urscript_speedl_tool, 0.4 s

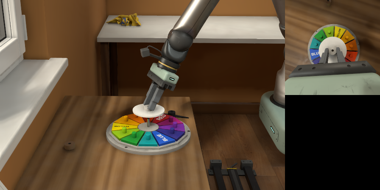R 24 500 1190, -41 90 -16, -36 0 93, 25. Base. Camera 603, 0 37 93, 100 0 0

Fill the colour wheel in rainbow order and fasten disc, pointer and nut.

speedl(in_tool([-0.003, 0.000, 0.003, 0.00, 0.00, 0.00]), a=5)
rq_move(252)
set_base([0.000, 0.000, 0.000])
